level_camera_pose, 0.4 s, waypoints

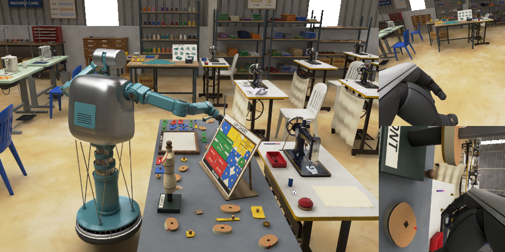R 275 778 2114, 36 72 -59, 86 0 51, 48, tips 15 4 124, 15 90 125, 6 44 74. L -640 571 2746, 52 82 23, 36 3 -93, 18, tips 15 -24 124, 15 -70 125, 7 -43 74. Base. Camera 854, 0 33 94, 100 -1 0
R569695779536572441586500551048t500500500i500500500m500500500 L340643936552582523536503407018t500500500i500500500m500500500 B500500500

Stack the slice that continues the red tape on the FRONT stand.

R570700774543564436583500555048i501500500
